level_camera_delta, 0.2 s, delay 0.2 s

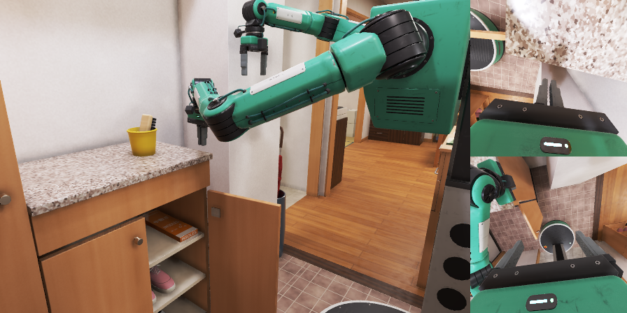R 71 -1 1155, 0 100 0, 62 0 78, 110. L -129 262 1145, -4 100 8, -83 -8 55, 6. Camera 614, 0 27 96, 100 0 0

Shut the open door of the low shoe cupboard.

R500500500500500500500 L572563473485515511494
